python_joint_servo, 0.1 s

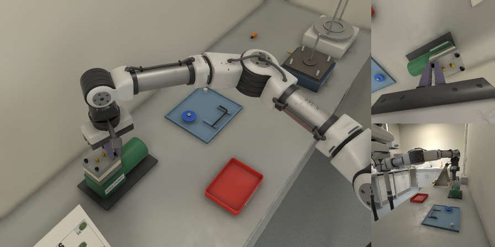R joints 19 97 -87 75 96 -96 -106, 817 189 146, -1 -1 -100, 31 95 -1, 9. Torso joints 607. Base. Camera 379 533 866, 36 -55 -75, -82 -57 3
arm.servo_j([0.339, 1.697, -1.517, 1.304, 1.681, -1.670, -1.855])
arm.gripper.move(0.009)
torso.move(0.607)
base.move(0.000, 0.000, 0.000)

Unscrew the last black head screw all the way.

arm.servo_j([0.339, 1.684, -1.501, 1.302, 1.668, -1.681, -2.414])
arm.gripper.move(0.000)
